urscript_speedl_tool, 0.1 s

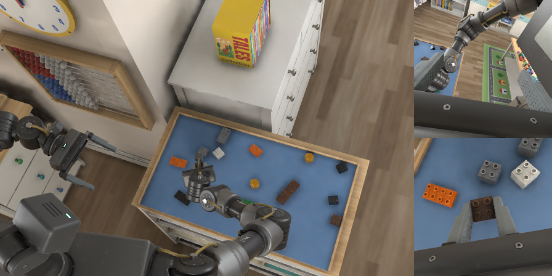R -260 1560 596, -11 75 65, 99 0 16, 31. L -446 1088 430, 87 28 -41, -40 -11 -91, 110. Camera 1615, -13 90 41, 99 15 0

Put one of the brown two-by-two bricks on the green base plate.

speedl(in_tool([-0.119, 0.116, -0.112, -0.43, 0.10, 0.52]), a=5) # right
rq_move(254) # right
speedl(in_tool([0.000, 0.000, 0.000, 0.00, 0.00, 0.00]), a=5) # left
rq_move(0) # left
